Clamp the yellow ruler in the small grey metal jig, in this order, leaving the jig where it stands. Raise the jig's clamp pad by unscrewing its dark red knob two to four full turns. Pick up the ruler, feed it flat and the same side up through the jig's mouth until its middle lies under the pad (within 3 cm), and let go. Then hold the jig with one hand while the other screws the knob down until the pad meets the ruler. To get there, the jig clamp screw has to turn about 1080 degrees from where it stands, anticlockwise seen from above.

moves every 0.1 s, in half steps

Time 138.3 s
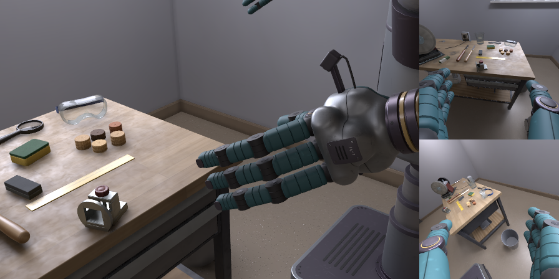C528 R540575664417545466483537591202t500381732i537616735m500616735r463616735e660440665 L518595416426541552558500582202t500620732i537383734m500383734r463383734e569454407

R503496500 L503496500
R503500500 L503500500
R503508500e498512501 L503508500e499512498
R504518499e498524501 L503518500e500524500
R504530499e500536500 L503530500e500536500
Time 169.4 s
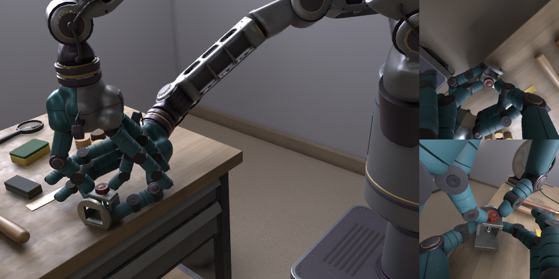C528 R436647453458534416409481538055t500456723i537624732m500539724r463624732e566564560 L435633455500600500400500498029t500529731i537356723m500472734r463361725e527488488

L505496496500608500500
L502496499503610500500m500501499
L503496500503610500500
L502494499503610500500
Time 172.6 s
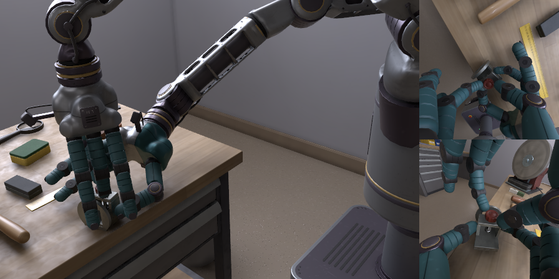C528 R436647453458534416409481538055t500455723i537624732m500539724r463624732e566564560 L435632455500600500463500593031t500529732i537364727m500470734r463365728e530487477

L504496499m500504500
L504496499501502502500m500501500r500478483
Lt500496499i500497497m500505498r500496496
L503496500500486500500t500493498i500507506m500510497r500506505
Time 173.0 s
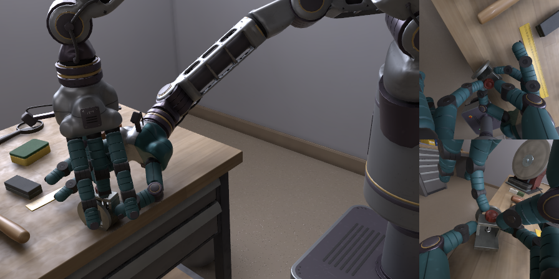C528 R436647453458534416409481538055t500455723i537624732m500539724r463624732e566564560 L435632455500600500464500593029t500529732i537338708m500472734r463338709e530487477

L503496500500444500500t500492497i500510508m500511496r500511509
L503496500500406500500t500491497i500510508m500512496r500510508
L503496500500390500500i500510507r500508506
L502494503500390500500i500511507r500505504
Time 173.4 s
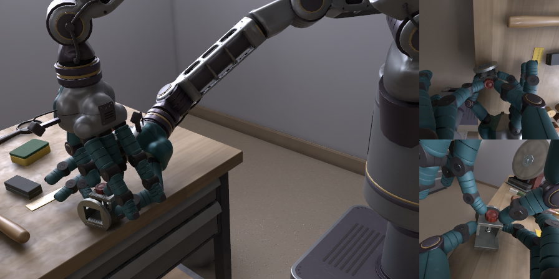C528 R436647453458534416409481538055t500455723i537624732m500539724r463624732e566564560 L435633454500600501419500558026t500527731i537350717m500473734r463353721e528487482

L502494503498390501500i500511507r500504503e484512532
L504496502497392500500t500493498i500510506m500511497r500503502
L504494502497420500500t500496499i500501501m500505499r500499500
L502494503498462501500t500501500i500494496m500499500r500497498
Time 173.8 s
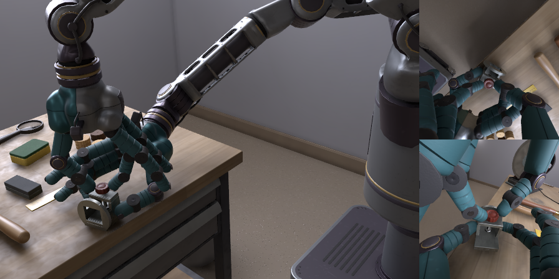C528 R436647453458534416409481538055t500455723i537624732m500539724r463624732e566564560 L435632454500600500401500487026t500528731i537361724m500473734r463357723e527488488

hold
L503496500500504500500t500501500m500498500
L503496500499534498500m500499500
L503496500499576498500
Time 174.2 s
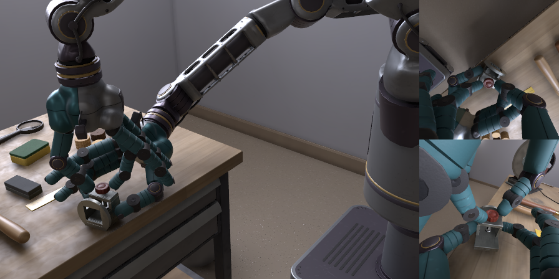C528 R436647453458534416409481538055t500455723i537624732m500539724r463624732e566564560 L435632455500600500400500491030t500529732i537354720m500471734r463354722e527488488

L504496499500604500500
L503496498501610502500
L504496499503610500500t500501499
L503496500502610499500
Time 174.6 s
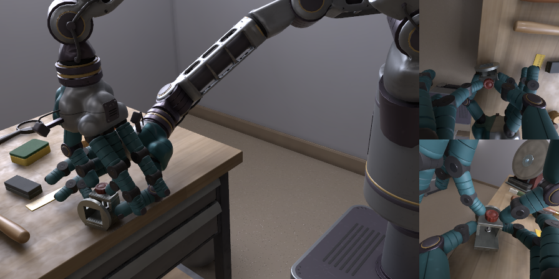C528 R436647453458534416410481538055t500455723i537624732m500539724r463624732e566564560 L435633455500600499424500565031t500529731i537354720m500470734r463354722e528487482

L502494499502602499500t500501500i500482487m500502500r500482485e500510460
L503494500503564500500t500498500i500484488m500503499r500483486
L504494499503522500500t500494499i500495497m500508498r500490492
Lt500492498i500510508m500512496r500503502
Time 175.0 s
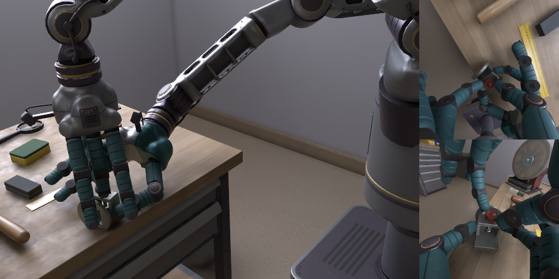C528 R436647453458534416409481538055t500455723i537624732m500539724r463624732e566564560 L435632454500600500465500594028t500528731i537340710m500472734r463343713e530487476

L503496500500488500500t500493498i500510508r500509507
L503496500500452500500t500493498i500510507m500512496r500510507
L503496500500412500500i500511507r500506504
L504496502500390500500i500511507r500502501
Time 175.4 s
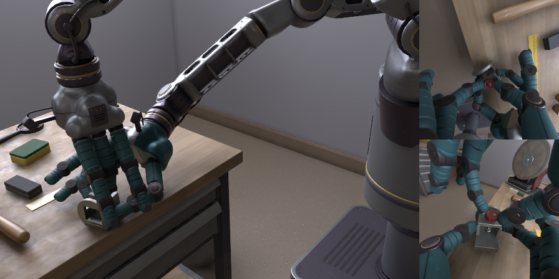C528 R436647453458534416409481538055t500455723i537624732m500539724r463624732e566564560 L435632454500600500436500577026t500527731i537354720m500473733r463359725e529487479

L504496502498388501500i500511507r500498499
L504494502498390501500i500511506
L502494503498392501500i500511506r500496497
L502496503497412500500t500496499i500503502m500506498r500499499
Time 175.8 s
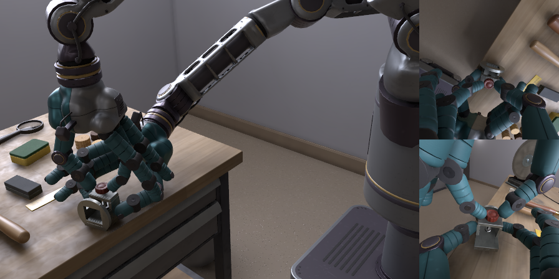C528 R436647453458534416409481538055t500455723i537624732m500539724r463624732e566564560 L435632454500600501400500505026t500527731i537367728m500473733r463360725e527487486

L502496503497452500500t500499500i500494497m500501500r500502501
Lt500501500m500499500
Lt500501500m500499500
L504496502500526500500
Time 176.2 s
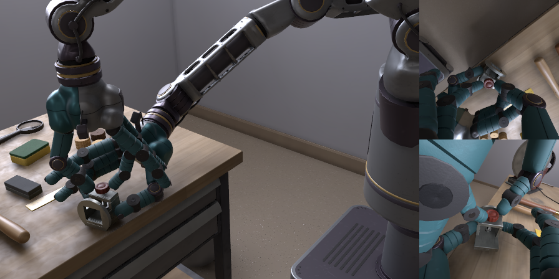C528 R436647453458534416409481538055t500455723i537624732m500539724r463624732e566564560 L435632454500600500401500483029t500529731i537362726m500472734r463367730e526488489

L503496500500568500500i500499499
L503496498500600500500t500501500i500497498r500493496e501506462
L503494498500610500500
L503494500503610500500t500501499i500498499
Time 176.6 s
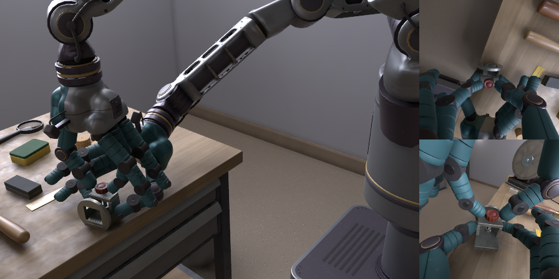C528 R436647453458534416410481538055t500455723i537624732m500539724r463624732e566564560 L435632454500600499410501544030t500530732i537360724m500471734r463364728e528487484

L503496500503610500500
L502496499503606500500t500499501i500477483m500498501r500485489
L503494500502572499500t500500501m500501500r500475480
L503494500502530499500t500497499i500487491m500506498r500479484
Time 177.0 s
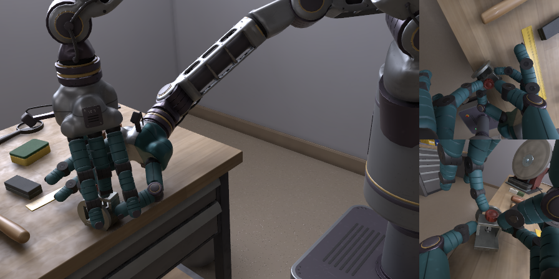C528 R436647453458534416409481538055t500455723i537624732m500539724r463624732e566564560 L435632455500600500459500591031t500530731i537347716m500470734r463357723e529487478

Lt500493497i500509506m500513496r500491493
L504496499501492502500t500492497i500510508m500513496r500503503
L503496500501460502500t500493498i500512509r500510508
L504494502500418500500i500504503r500510508
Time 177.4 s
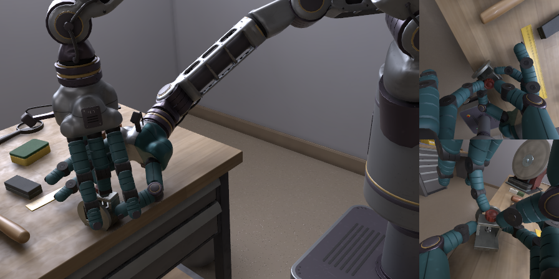C528 R436647453458534416409481538055t500455723i537624732m500539724r463624732e566564560 L435632454500600500455500589026t500528731i537355722m500474733r463348717e529487478

L502496503500394500500i500501501r500508506e483512528
L502496503498388501500i500500499r500506504
L503494500498388501500
L502494503498390501500i500501500
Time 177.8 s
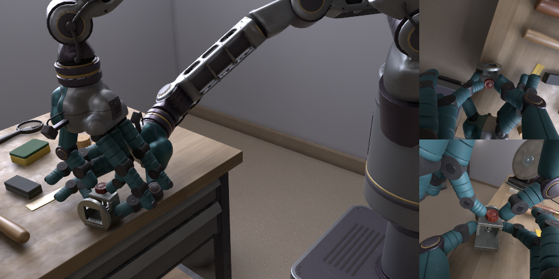C528 R436647453458534416409481538055t500455723i537624732m500539724r463624732e566564560 L435632454500600500404500529026t500528731i537359724m500474733r463360726e528487484

L502496503498404501500t500496499i500502501m500507498r500498499
L502494503497444500500t500499500i500500501m500502500
L502494503499482498500t500501500m500499500
L501496502500502500500m500499500
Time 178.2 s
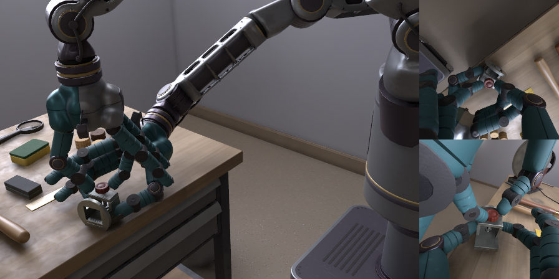C528 R436647453458534416409481538055t500455723i537624732m500539724r463624732e566564560 L435632454500600500401500483028t500529731i537357724m500473734r463359725e526488489

L503498500500518500500
L504496499500558500500e498508477
L504496499500594500500
L503496498500610500500
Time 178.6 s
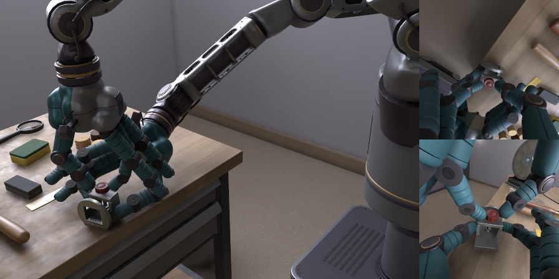C528 R436647453458534416409481538055t500455723i537624732m500539724r463624732e566564560 L435632455500600500401500511029t500529731i537358724m500472734r463358724e527487486

L503494500501610502500
L503494500503610500500m500501499
L503494498503608500500t500501501i500494495m500499500r500496497
L502496499502582499500i500478482m500501500r500478482
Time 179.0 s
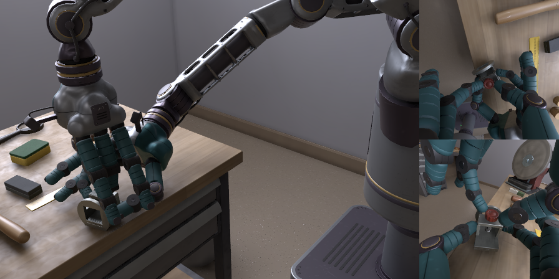C528 R436647453458534416409481538055t500455723i537624732m500539724r463624732e566564560 L435632455500600499449500586030t500529731i537358724m500471734r463358724e529486479

L503496500502538499500t500497499i500481485m500506498r500482486e495512479
Lt500493498i500489492m500511497r500496497
Lt500492497i500503502m500512496r500510508
L504496502501468502500i500508506m500511497r500510508
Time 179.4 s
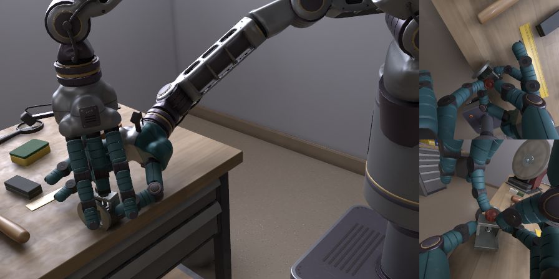C528 R436647453458534416409481538055t500455723i537624732m500539724r463624732e566564560 L435632454500600500465500594027t500528731i537345715m500474733r463344713e530487476

L504496502501426502500t500493498i500508506m500511497r500510507
L504494502500396500500i500504503r500510507
L502494503500388500500i500502501r500510506
L502496503498388501500r500508505
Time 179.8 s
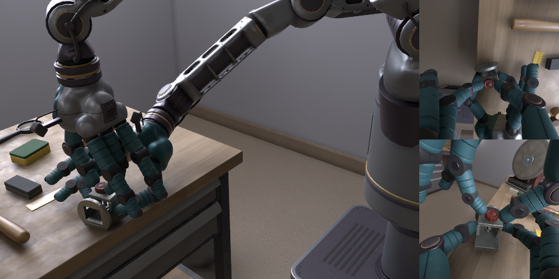C528 R436647453458534416409481538055t500455723i537624732m500539724r463624732e566564560 L435632454500600501415500552026t500528731i537357724m500474733r463359724e528487482

L502494503498390501500r500505503
L502494503497398500500t500495498i500501501m500509497r500504502
L502496503497436500500t500498499i500501500m500503499r500499500
L502496503498476501500t500501500i500501500m500499500r500497498
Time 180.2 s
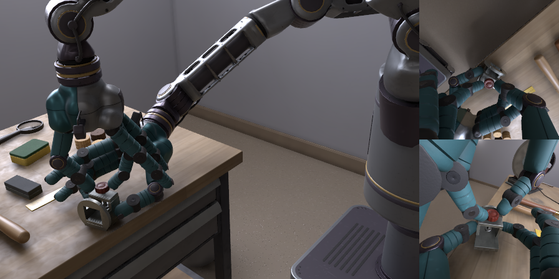C528 R436647453458534416409481538055t500455723i537624732m500539724r463624732e566564560 L435632454500600500401500485026t500528731i537357724m500474733r463364727e527487489

L503494500500500500500t500501500m500498500
L503494500500512500500t500501500i500494496
L501496502500548500500i500493495
L503496500500588500500e501508467
